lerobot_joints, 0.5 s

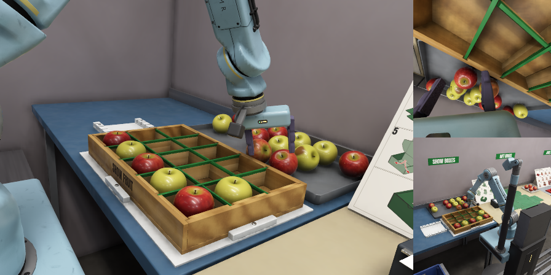R joints -12 36 -2 112 -19 21 -25, 573 78 82, 26 -5 -97, -66 72 -21, 72. Torso joints 486. Base. Camera 106 -357 299, 58 75 -30, 80 -59 8
{"j1.pos": -12.4, "j2.pos": 36.0, "j3.pos": -2.3, "j4.pos": 112.4, "j5.pos": -18.8, "j6.pos": 20.8, "j7.pos": -25.4, "grip.pos": 99, "t1.pos": 485.7, "forward.pos": 0.0, "left.pos": 0.0, "turn_left.pos": 0.0}

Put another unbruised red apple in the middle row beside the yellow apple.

{"j1.pos": -16.9, "j2.pos": 40.6, "j3.pos": -6.3, "j4.pos": 104.8, "j5.pos": -19.2, "j6.pos": 19.2, "j7.pos": -21.2, "grip.pos": 99, "t1.pos": 485.7, "forward.pos": 0.0, "left.pos": -0.1, "turn_left.pos": 0.0}
